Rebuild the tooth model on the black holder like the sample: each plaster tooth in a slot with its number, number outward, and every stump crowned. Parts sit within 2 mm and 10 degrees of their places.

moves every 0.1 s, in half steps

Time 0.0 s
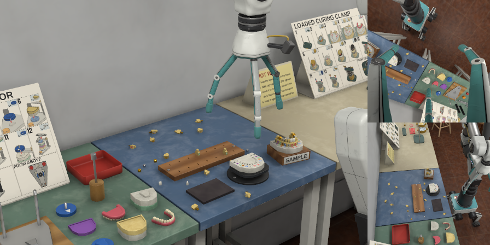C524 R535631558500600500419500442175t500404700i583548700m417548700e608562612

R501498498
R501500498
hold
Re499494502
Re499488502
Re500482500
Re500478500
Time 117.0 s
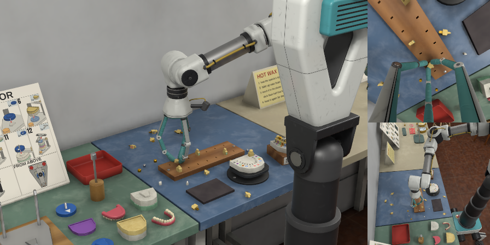C524 R494704644500600500451500413012t500490698i512505700m487506700e579598650

R497498498500456500500
R497498498500456500500
R498498499500460500500
hold
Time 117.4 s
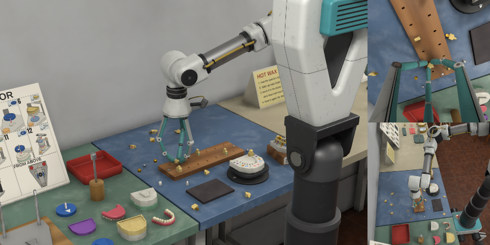C524 R493704644500600500474499404012t500490698i512505700m487506700e579597650

R498498499500486500500
Rt500498501i498500499m502500499
Rt500494501i502503499m498502499
Rt500491501i505504500m496504500
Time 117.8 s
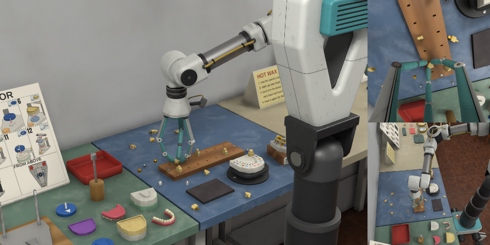C524 R493704644500600499480499402015t500487699i513506699m486507699e578597650

Ri505504500m496503500
hold
Rt500499500
hold
hold
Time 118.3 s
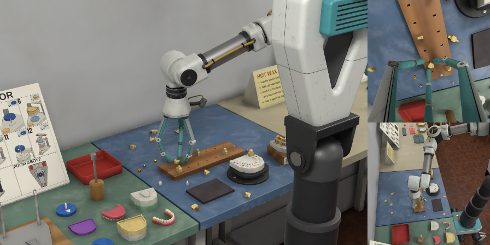C524 R493704644500600499480499402027t500480699i517510699m483510699e578597650

R500490493518500496500
R500482490536500492500
R498478483560500487500
R497478480575500486500e413490463
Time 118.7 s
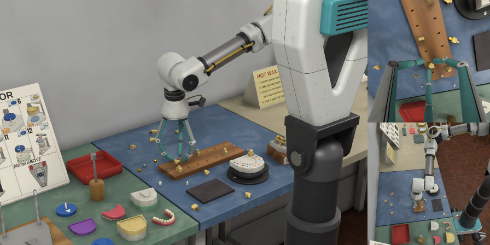C524 R494703645504599515480516403027t500480699i517510699m483510699e574596649

R494482478586500485500e394506441
R494484481589500484500e386520422
R493492482581500485500e395534414
R495498486568500489500
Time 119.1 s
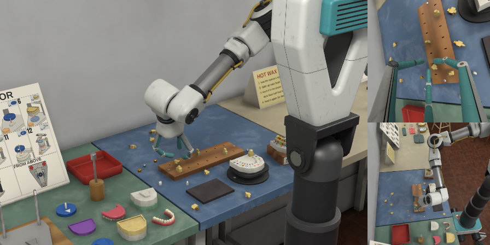C524 R494699645513580558484560421027t500480699i517510699m482510699e557598638

R497500490545498493500
hold
R500498497508500499500
hold
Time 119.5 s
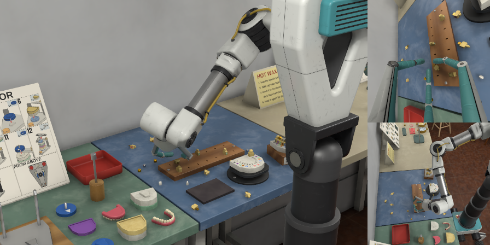C524 R493699645515567573486574434027t500480699i517510699m482510699e550602632

hold
hold
hold
hold
R498508493500504500500
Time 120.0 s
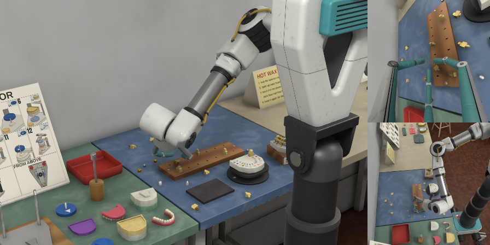C524 R493699645515567573486574434027t500480699i517510699m482510699e550602631

R493520490500508500500
R491526488500512500500
R493524490500512500500
R496518492
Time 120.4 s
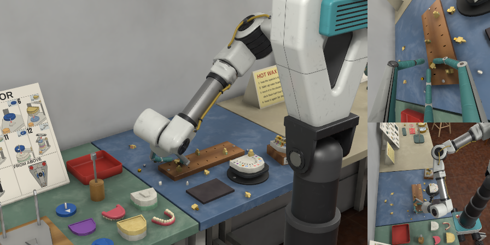C524 R492703643520567571482574435027t500480699i517510699m482510699e548605627

R498514493
hold
Ri499502501m500503501
R500504500500500500500i499504501
Rt500503500i498503501m502503501
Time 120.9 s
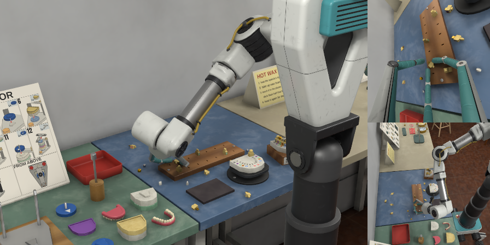C524 R492704643521567571481574436025t500480699i518507699m483507699e547607626

Rt500505500i496501501m504501501
Rt500505500i496501501
Rt500505500i495501501m504500501
Rt500505500i495501500m504500500
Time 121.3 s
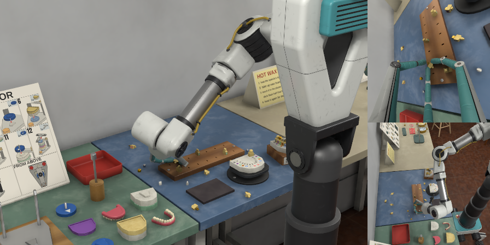C524 R492704643521567571481574436015t500487699i514504699m487505699e547607626

Rt500505500i495500500m505500500
Rt500505500i499503500m501503500
Rt500505500m500503500
Rt500505500
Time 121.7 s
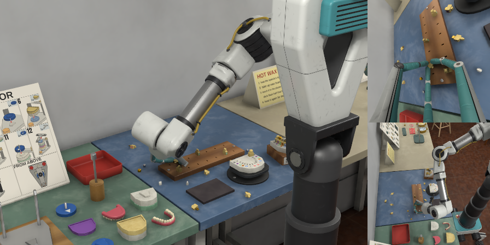C524 R492704643521567571481574436009t500494699i513504699m488504699e547607626

Rt500501500i497501500m503501500
Rt500503498i492498498m508498498
Rt500506497i487496496m513496496
Rt500506497
hold
Rt500503499
hold
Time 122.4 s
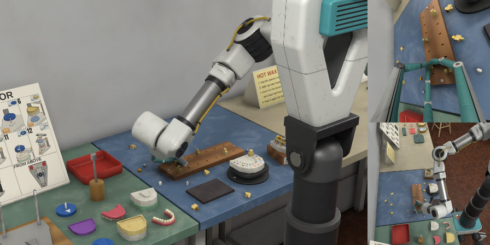C524 R492704643521567571481574436004t500499697i511502699m488503699e547607626

Rm513496495
Ri489500497
hold
R500498497m512497496
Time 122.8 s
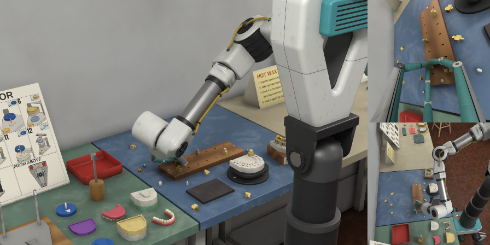C524 R492704643521567571481574436002t500499697i510501698m489503698e547607626

R500496497i490502497
R500490497
R500486497
R500482497i489499496
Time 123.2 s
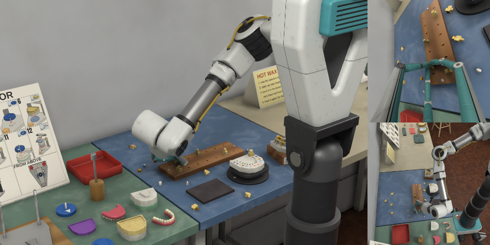C524 R492703643521567571482574435001t500500697i510504699m490502698e547606626

R501482498t500502499i490495496m510498497
R500484500
hold
hold
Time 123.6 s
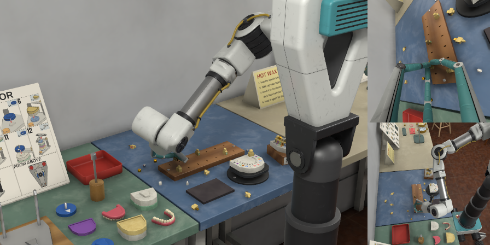C524 R492701643521567571482574435001t500500697i510504699m490501698e547605627

hold
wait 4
R504492501483502510500
R507486508463504520500
R512480517438506533500
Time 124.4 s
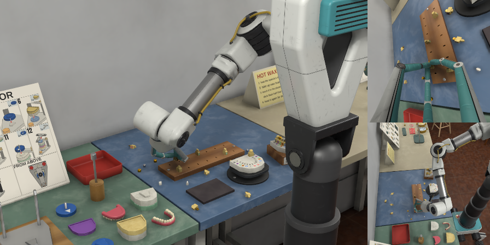C524 R492701643518573566478568430001t500500697i510504699m490501698e551603632

R516482522421508543500e649454621
R518484526410512547500
R517486528404512548500
R516488529403514547500
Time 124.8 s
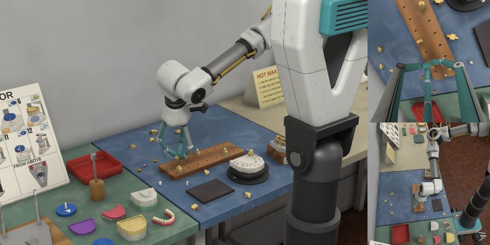C524 R494701644499597524462522410001t500500696i510504699m491501698e577597650

R516494529402514544500
R514498531401514543500
R513504530402512541500
R508508526411512536500
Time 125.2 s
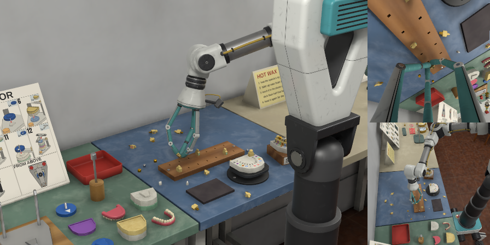C524 R496701646476593471457463418001t500500696i510504698m491501698e598600654

R506510519426510529500
R502508507453506520500
R501502498474502511500
R499498494
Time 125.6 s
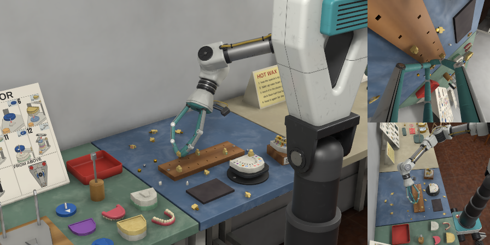C524 R496701647462574445461433437001t500501696i510504699m491501698e598608650

hold
hold
hold
hold
R501502498499500504500
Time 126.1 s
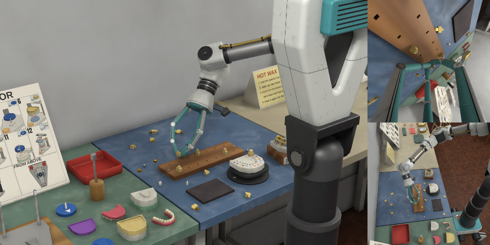C524 R496701647462573444461432438001t500500696i510504699m491501698e598608650

R503506500498500506500
R503510500
R501510498
R500508497499500502500
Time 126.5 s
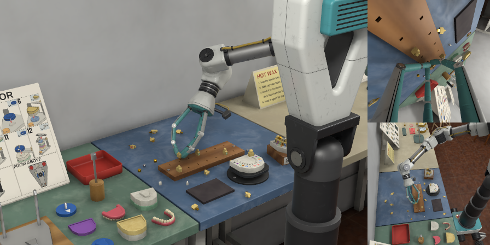C524 R496703647460572443463430438001t500500696i510504699m491501698e598610649

R500506497
R500504497
R501504496
R501502496
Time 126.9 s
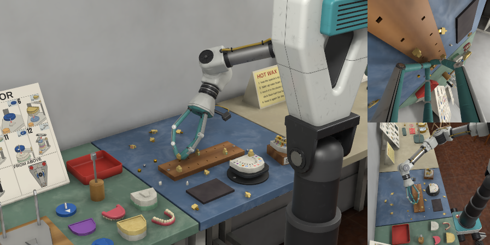C524 R496704647460571442464430439001t500501696i510504699m491501698e597611649

hold
hold
hold
hold
